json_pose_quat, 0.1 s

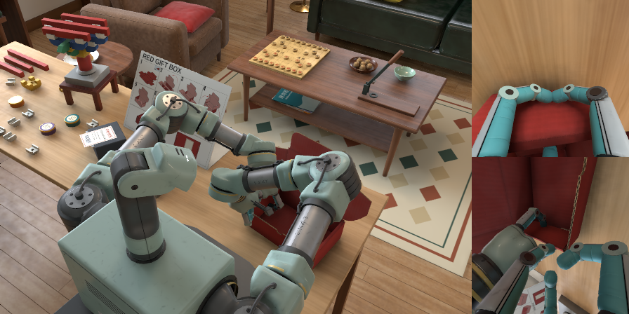R 475 85 839, 58 4 -81, -70 52 -48, 9, tips 0 0 147, 16 10 108, -16 10 109. L 552 91 759, 14 -2 -99, 88 47 11, 6, tips 0 10 129, 6 -1 128, -14 -9 132. Base. Camera -249 -412 1806, 59 46 -67, 62 -79 0
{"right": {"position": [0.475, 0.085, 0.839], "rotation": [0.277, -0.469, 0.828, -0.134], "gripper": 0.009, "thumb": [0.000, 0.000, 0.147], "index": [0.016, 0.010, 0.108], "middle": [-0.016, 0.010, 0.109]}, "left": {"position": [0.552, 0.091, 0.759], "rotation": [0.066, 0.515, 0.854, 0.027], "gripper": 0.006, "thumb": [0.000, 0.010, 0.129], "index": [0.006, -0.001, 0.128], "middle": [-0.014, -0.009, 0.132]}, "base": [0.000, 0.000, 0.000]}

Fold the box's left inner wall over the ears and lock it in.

{"right": {"gripper": 0.010, "middle": [-0.016, 0.010, 0.108]}, "left": {"position": [0.552, 0.091, 0.754], "rotation": [0.066, 0.516, 0.854, 0.026], "gripper": 0.000, "thumb": [0.000, 0.005, 0.125], "index": [-0.003, 0.002, 0.120], "middle": [0.000, 0.000, 0.120]}}
